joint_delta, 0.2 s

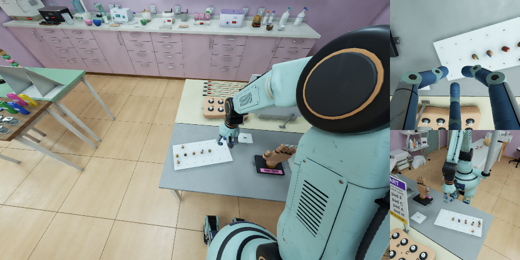R joints -12 21 115 -4 37 -44, 414 88 174, 0 -1 -100, 52 85 -1, 27, tips 0 -21 146, 18 10 147, -19 11 147. Torso joints 282. Base. Camera 45 216 763, 59 5 -81, 9 -100 0

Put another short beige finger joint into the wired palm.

R445546469494485561501t500500500i501501500m500500500 B500500500
